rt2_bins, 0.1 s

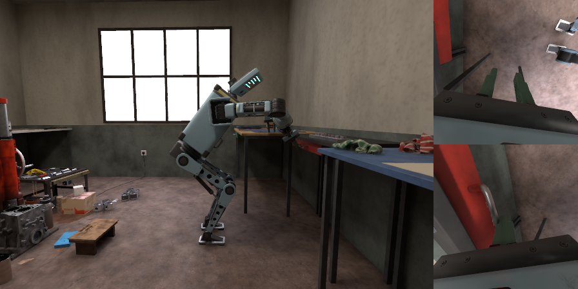R 639 -77 722, 57 -1 -82, -82 1 -57, 0. L 496 146 834, 9 -1 -100, -100 0 -9, 34. Base. Camera 72 -1652 921, -2 99 -11, 100 2 0

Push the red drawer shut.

0 125 128 128 128 128 128 254 128 128 128 128 128 128 176 128 128 128
